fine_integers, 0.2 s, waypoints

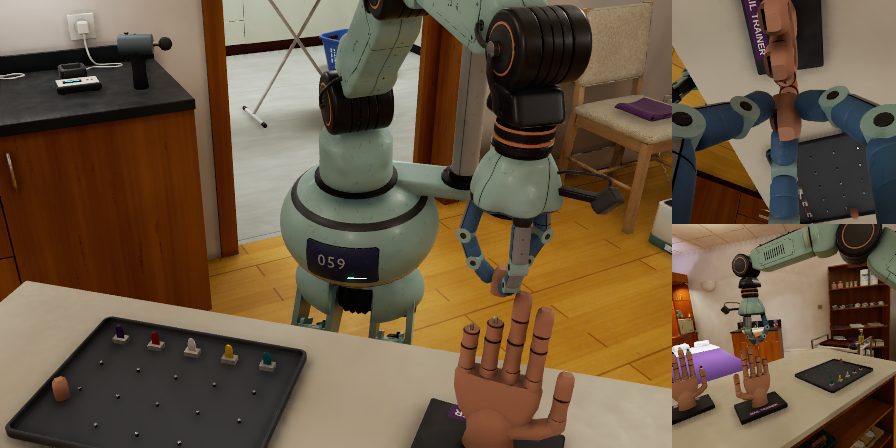R 525 292 274, 0 1 -100, 69 -73 0, 15, tips 0 -15 146, 14 8 146, -14 8 145. Base. Camera 1192 267 684, -85 -21 -48, -25 97 1
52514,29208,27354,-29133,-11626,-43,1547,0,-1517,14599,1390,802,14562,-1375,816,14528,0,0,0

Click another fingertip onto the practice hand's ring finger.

52501,29216,25854,-29170,-11549,-131,56,0,518,13452,-933,-664,12962,924,-534,12884,-17,-74,-3
